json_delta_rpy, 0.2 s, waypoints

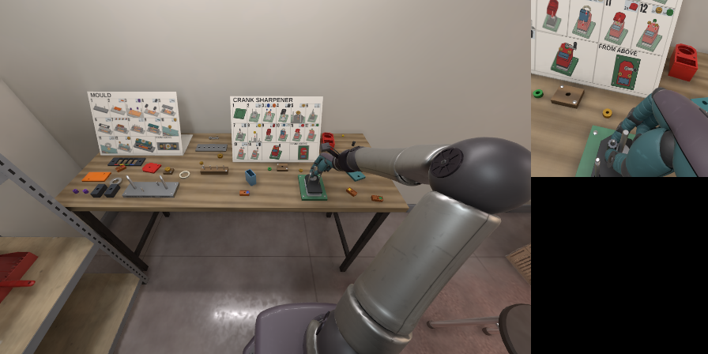R 617 -40 853, 5 47 -88, 99 -13 -1, 2, tips 15 34 124, 16 57 125, 7 44 66, -10 42 59, -21 41 53. Base. Head 0 45. Camera 24 153 1417, 71 0 -71, 0 -100 0

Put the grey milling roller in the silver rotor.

{"arm": {"position": {"x": 0.0, "y": -0.1, "z": 0.1}, "grip": 0.00, "thumb": {"thumb_x": 0.0, "thumb_y": 2.0, "thumb_z": 0.0}, "index": {"index_x": 0.0, "index_y": -1.0, "index_z": 0.0}, "middle": {"middle_x": 0.0, "middle_y": 0.0, "middle_z": 0.1}, "ring": {"ring_x": -0.1, "ring_y": 0.0, "ring_z": -0.1}, "little": {"little_x": 0.5, "little_y": 0.0, "little_z": 0.1}}, "base": {"forward": -0.2, "left": -0.4, "turn_left": 0.0}, "head": {"pan": 0.0, "tilt": 0.2}}
